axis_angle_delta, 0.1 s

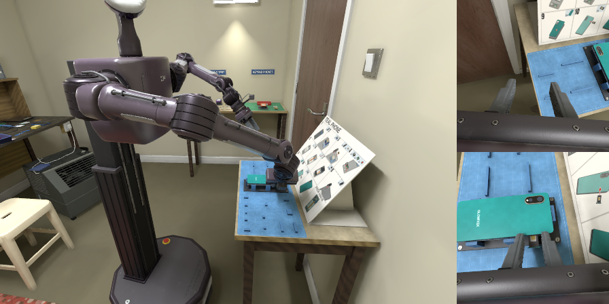R 565 84 42, -10 63 -77, 99 16 0, 25. L 431 377 165, 64 -9 -77, -14 -99 0, 50. Base. Camera 559 -687 535, -23 88 -42, 97 24 -2

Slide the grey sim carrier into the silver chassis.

right position: 0.1 -0.5 0.0; rotation: 0.77 -0.57 0.28 0.1
base: 0.0 0.0 0.0
